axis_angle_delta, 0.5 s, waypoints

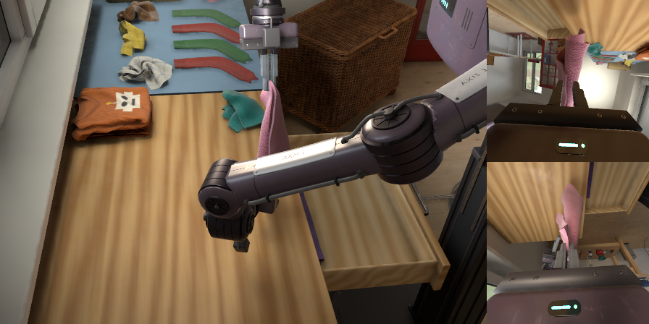R 449 -86 1121, 0 42 -91, -100 0 0, 3. L 478 32 986, -42 -86 -29, 90 -42 -3, 19. Base. Camera 645 842 1717, -12 -75 -65, -99 13 3

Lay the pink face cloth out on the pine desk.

right position: 0.0 0.0 0.0; rotation: -0.35 0.73 0.58 0.1; gripper: 0.0
left position: -2.6 -3.6 -1.2; rotation: 0.07 -0.01 -1.00 0.5
base: 0.0 0.0 0.0
